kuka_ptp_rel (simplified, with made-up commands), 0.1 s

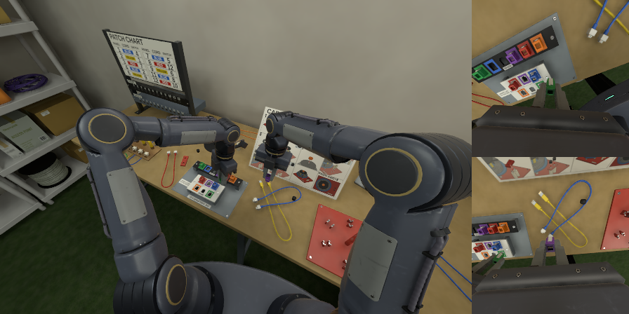R joints -34 40 -9 84 -9 70 47, 461 -13 166, -9 2 -100, -26 -96 1, 16. L joints 16 39 40 96 -43 79 -2, 439 164 117, -18 8 -98, -69 -72 7, 16. Torso joints 538. Base. Camera 51 19 691, 66 15 -73, 22 -97 0

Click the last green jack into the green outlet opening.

R: PTP_REL {A1 -0.01, A2 -0.01, A3 0.01, A4 -0.06, A5 0.01, A6 0.07, A7 0.00}
R: GRIP(0.2)
L: PTP_REL {A1 1.23, A2 -0.14, A3 -0.92, A4 0.07, A5 1.00, A6 0.97, A7 4.65}
L: GRIP(0.2)
